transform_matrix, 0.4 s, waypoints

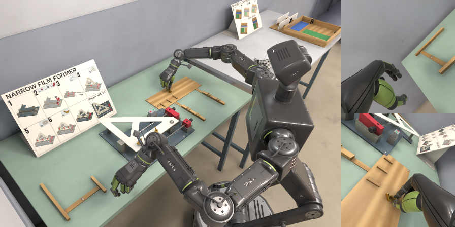R 525 -462 27, 0 0 -100, 61 79 0, 0, tips 15 39 125, 16 55 126, 6 43 74, -10 40 66, -21 39 59. L 585 338 138, 9 16 -98, -71 -68 -18, 43, tips 15 -18 124, 24 -75 126, 6 -76 125, -10 -40 66, -21 -39 59. Base. Camera 389 834 980, 6 -74 -67, -99 -13 5
right matrix: -0.791 0.612 0.001 0.525 0.612 0.791 -0.004 -0.462 -0.003 -0.003 -1.000 0.027; gripper: 0.000; thumb: 0.015 0.039 0.125; index: 0.016 0.055 0.126; middle: 0.006 0.043 0.074; ring: -0.010 0.040 0.066; little: -0.021 0.039 0.059
left matrix: 0.698 -0.710 0.094 0.585 -0.714 -0.681 0.162 0.338 -0.051 -0.180 -0.982 0.138; gripper: 0.043; thumb: 0.015 -0.018 0.124; index: 0.024 -0.075 0.126; middle: 0.006 -0.076 0.125; ring: -0.010 -0.040 0.066; little: -0.021 -0.039 0.059
base: 0.000 0.000 0.000

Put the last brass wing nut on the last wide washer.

right matrix: -0.791 0.612 0.001 0.525 0.612 0.791 -0.003 -0.462 -0.003 -0.002 -1.000 0.059; thumb: 0.017 0.054 0.119; index: 0.018 0.041 0.120; middle: 0.006 0.043 0.070; ring: -0.010 0.040 0.062; little: -0.020 0.039 0.056
left matrix: 0.698 -0.710 0.094 0.585 -0.714 -0.681 0.161 0.338 -0.051 -0.180 -0.982 0.138; thumb: 0.014 -0.018 0.124
